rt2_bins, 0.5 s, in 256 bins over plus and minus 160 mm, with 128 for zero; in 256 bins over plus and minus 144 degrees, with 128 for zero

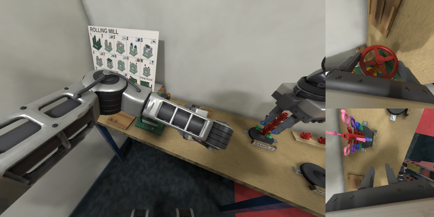R 338 -370 1013, 0 0 -100, -100 0 0, 31. L 434 -99 929, 77 21 -60, -64 26 -73, 103. Base. Camera 122 -1 1296, 72 -1 -70, -1 -100 0

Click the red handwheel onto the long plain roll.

0 128 128 128 128 128 128 184 128 129 117 130 128 129 46 128 128 128
